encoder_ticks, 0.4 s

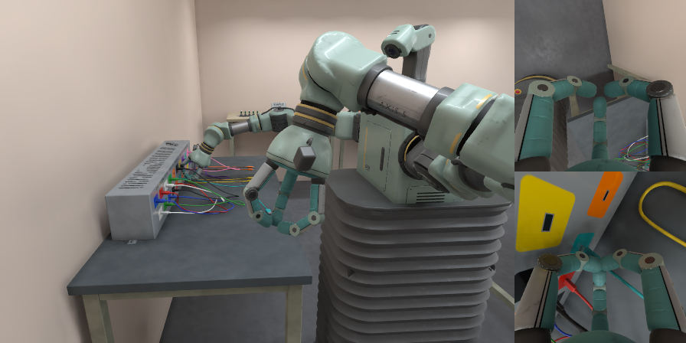R joints 91 49 -106 53 -97 51 -8, 709 -499 46, 55 -2 -83, -83 3 -55, 0, tips 0 -5 131, 7 3 132, -7 3 132. L joints 132 73 -101 120 -129 124 21, 420 409 269, 35 13 -93, 87 32 38, 12, tips 0 14 132, 12 -7 132, -12 -7 133. Torso joints 278. Base. Camera 459 829 487, -4 -95 -30, -100 4 -2
3081,2610,839,2646,950,2633,1957,0,0,-5,131,7,3,132,-7,3,132,3546,2883,901,3410,578,3464,2285,12,0,14,132,12,-7,132,-12,-7,133,278,0,0,2048

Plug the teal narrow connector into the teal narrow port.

3074,2593,845,2617,961,2635,1939,15,0,10,117,-17,-9,108,16,-9,108,3545,2882,901,3409,578,3463,2285,13,0,14,133,12,-7,133,-12,-7,133,278,0,0,2048
